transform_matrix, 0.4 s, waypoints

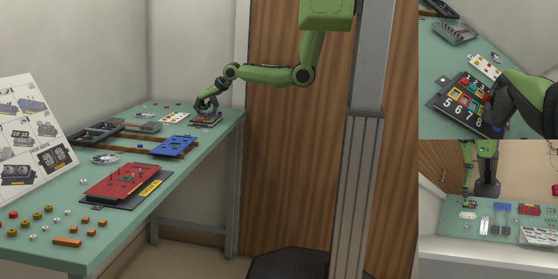R 502 -184 26, 1 -5 -100, 100 -1 1, 6, tips 18 32 107, 18 61 108, 7 44 73, -10 40 66. Base. Camera -4 1564 454, 26 -92 -28, -96 -28 3
matrix: 0.007 1.000 0.010 0.502 0.999 -0.007 -0.050 -0.184 -0.050 0.010 -0.999 0.026; gripper: 0.006; thumb: 0.018 0.032 0.107; index: 0.018 0.061 0.108; middle: 0.007 0.044 0.073; ring: -0.010 0.040 0.066
base: 0.000 0.000 0.000

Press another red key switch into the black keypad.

matrix: 0.007 1.000 0.001 0.502 0.999 -0.007 -0.054 -0.185 -0.054 0.001 -0.999 0.033; gripper: 0.007; index: 0.018 0.063 0.109; middle: 0.007 0.044 0.074
